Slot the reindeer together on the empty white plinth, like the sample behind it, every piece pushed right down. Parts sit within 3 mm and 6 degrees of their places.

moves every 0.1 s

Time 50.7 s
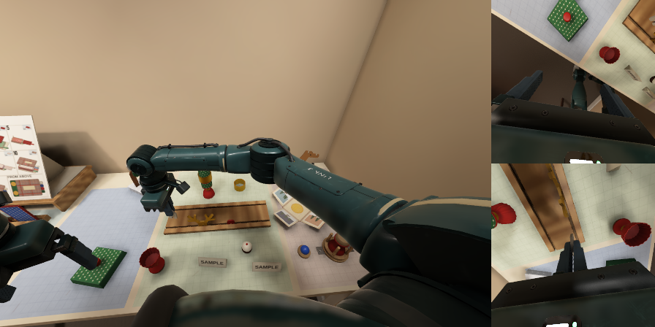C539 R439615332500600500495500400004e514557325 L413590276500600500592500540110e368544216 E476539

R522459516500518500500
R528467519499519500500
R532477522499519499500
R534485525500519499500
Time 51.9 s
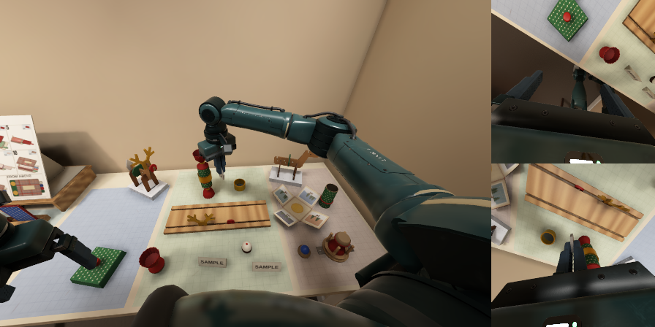C539 R480597361500600500422500437004e551549335 L413590276500600500592500540110e368544216 E476539

R534500524500518500500
R534500524500518499500e522498498
R534500524500519499500e520496498
R535500525500519500500e519498498
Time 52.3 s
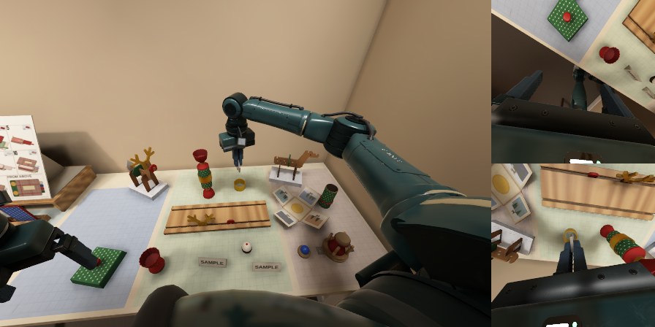C539 R495597371500600500408500461004e560549335 L413590276500600500592500540110e368544216 E476539

R536500526500519500500e519498497
R536500526500519500500
R536499526501518500500
R538500527501518500500
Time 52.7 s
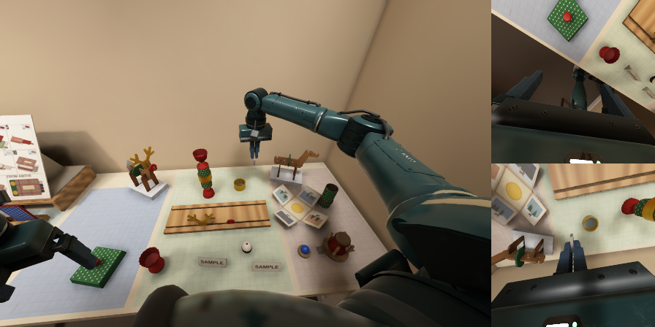C539 R511597382500600500401500489004e568548334 L413590276500600500592500540110e368544216 E476539

R540500528500519500500
R540501529500519500500
R540502528500517499500
R538504526500516499500
